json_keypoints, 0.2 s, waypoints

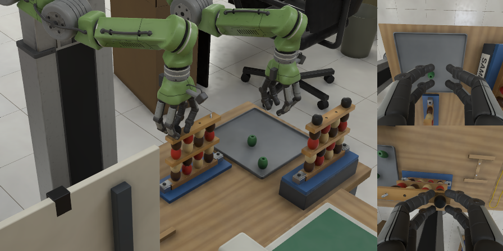R 471 -57 190, 0 0 -100, 11 -99 0, 18, tips 19 -17 146, 18 17 146, -18 17 146, -18 -17 146. L 509 292 131, 0 0 -100, 100 1 0, 22, tips 19 19 147, 18 -19 146, -18 -19 147, -18 19 146. Base. Camera 1361 -853 1019, -60 57 -57, 67 74 3
{"right": {"points": [471.1, -57.7, 310.4, 469.3, -38.3, 190.4, 473.6, -76.4, 190.3], "thumb": [18.8, -17.0, 146.2], "index": [18.4, 17.3, 146.4], "middle": [-18.4, 16.9, 146.3], "ring": [-18.4, -17.0, 146.4]}, "left": {"points": [509.3, 292.3, 250.8, 530.1, 292.5, 130.8, 488.5, 292.3, 130.8], "thumb": [18.5, 18.9, 146.6], "index": [18.4, -18.7, 146.2], "middle": [-18.4, -18.8, 146.5], "ring": [-18.4, 18.7, 146.4]}, "base": [0.0, 0.0, 0.000]}

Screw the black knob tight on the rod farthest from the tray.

{"right": {"points": [471.6, -57.4, 310.7, 469.2, -38.4, 190.7, 474.1, -76.5, 190.7], "index": [18.4, 16.6, 146.3], "middle": [-18.4, 16.9, 146.5], "ring": [-18.4, -16.8, 146.7]}, "left": {"points": [509.4, 292.3, 250.8, 530.1, 292.5, 130.8, 488.7, 292.3, 130.8], "thumb": [18.6, 18.3, 146.6], "index": [18.4, -17.9, 146.3], "middle": [-18.4, -18.9, 146.5], "ring": [-18.4, 18.0, 146.4]}}
